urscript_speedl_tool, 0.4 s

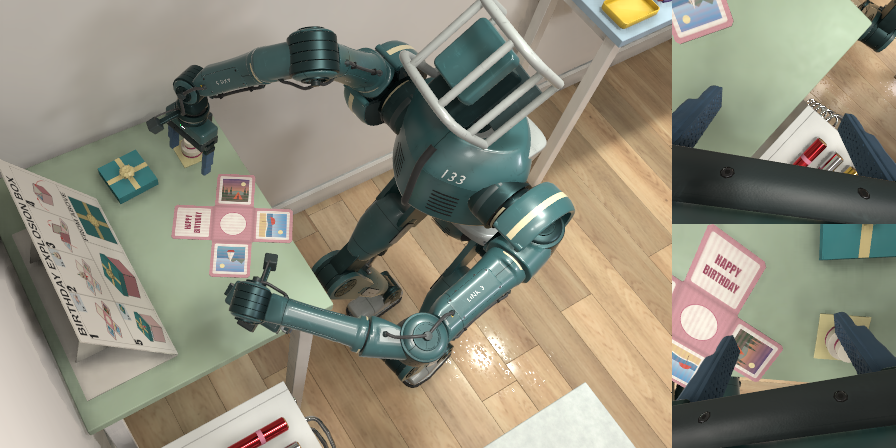R -194 1371 954, -9 99 -12, -74 1 67, 90. L -19 1377 597, 9 94 33, 87 9 -49, 110. Base. Camera 2285, 8 86 50, 100 -9 0

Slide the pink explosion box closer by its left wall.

speedl(in_tool([-0.107, 0.099, -0.023, 0.04, 0.21, -0.24]), a=5) # right
rq_move(46) # right
speedl(in_tool([0.076, -0.161, 0.077, 0.21, 0.41, -0.52]), a=5) # left
rq_move(0) # left
set_base([0.000, 0.000, 0.000])
